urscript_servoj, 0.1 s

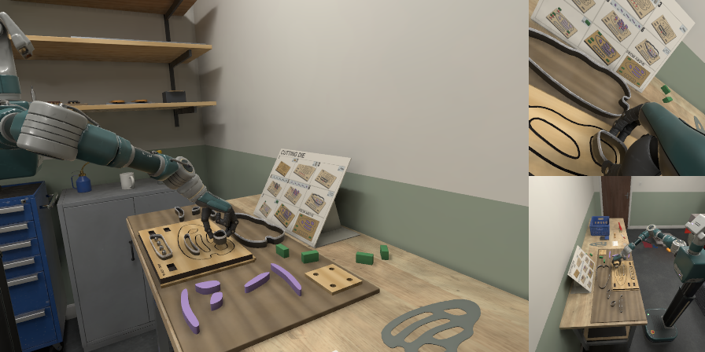R joints 88 70 -113 102 47 -43 64, 554 -348 73, 0 -1 -100, 99 -16 0, 32, tips 15 22 124, 24 69 125, 7 69 125, -10 43 56, -22 42 51. Torso joints 815. Base. Camera 252 -1223 416, 46 87 -19, 88 -47 -5
servoj([1.5408, 1.2295, -1.9758, 1.7751, 0.8238, -0.7551, 1.1187])
rq_move(170)
set_thumb([0.015, 0.022, 0.124])
set_index([0.024, 0.069, 0.125])
set_middle([0.007, 0.069, 0.125])
set_ring([-0.010, 0.043, 0.056])
set_little([-0.022, 0.042, 0.051])
set_torso([0.815])
set_base([0.000, 0.000, 0.0000])

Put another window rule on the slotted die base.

servoj([1.5267, 1.2243, -1.9749, 1.7658, 0.8073, -0.7459, 1.1318])
rq_move(209)
set_thumb([0.018, 0.045, 0.118])
set_index([0.023, 0.057, 0.122])
set_middle([0.006, 0.058, 0.121])
set_ring([-0.010, 0.044, 0.056])
set_base([0.000, 0.000, 0.0004])
